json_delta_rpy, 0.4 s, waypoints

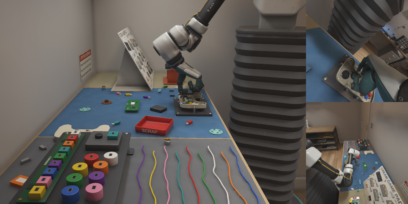R 284 -293 45, 0 0 -100, -45 89 0, 6, tips 18 32 105, 18 62 106, 7 43 74, -10 40 65, -21 39 59. Base. Camera 1354 -30 372, -89 -35 -31, -36 93 0

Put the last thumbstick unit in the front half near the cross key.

{"arm": {"position": {"x": 3.0, "y": 0.0, "z": -0.3}, "rotation": {"roll": -0.1, "pitch": 0.0, "yaw": 5.0}, "grip": 0.09, "thumb": {"thumb_x": 0.2, "thumb_y": -2.3, "thumb_z": 1.7}, "index": {"index_x": -0.1, "index_y": 2.6, "index_z": 2.7}, "middle": {"middle_x": 0.0, "middle_y": 0.0, "middle_z": 1.1}, "ring": {"ring_x": -0.1, "ring_y": -0.4, "ring_z": 0.1}, "little": {"little_x": 0.4, "little_y": 0.1, "little_z": 0.1}}}
